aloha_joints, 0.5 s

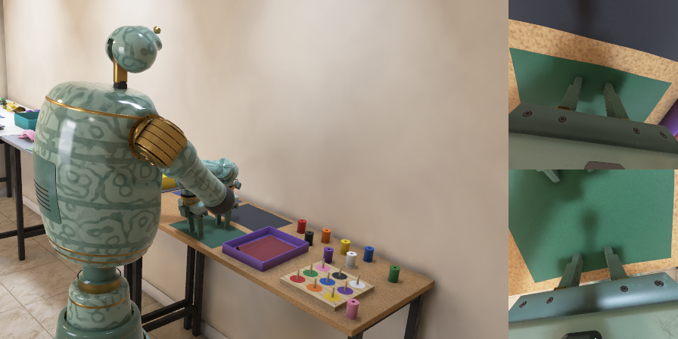R joints 54 -6 -85 76 67 -103 108, 404 103 -1, 22 2 -98, 10 -100 0, 39. L joints 54 13 -57 65 78 -107 -100, 530 117 -3, 0 0 -100, 10 -100 0, 38. Torso joints 349. Base. Camera -572 -1364 754, 61 74 -28, 78 -62 8
[0.936, 0.227, -0.995, 1.141, 1.367, -1.868, -1.745, 0.35, 0.950, -0.102, -1.477, 1.328, 1.173, -1.794, 1.879, 0.36, 0.349, 0.000, 0.000, 0.000]

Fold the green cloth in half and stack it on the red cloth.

[0.935, 0.225, -0.995, 1.133, 1.362, -1.860, -1.752, 0.28, 0.947, -0.100, -1.474, 1.324, 1.174, -1.779, 1.867, 0.26, 0.349, 0.000, 0.000, 0.000]
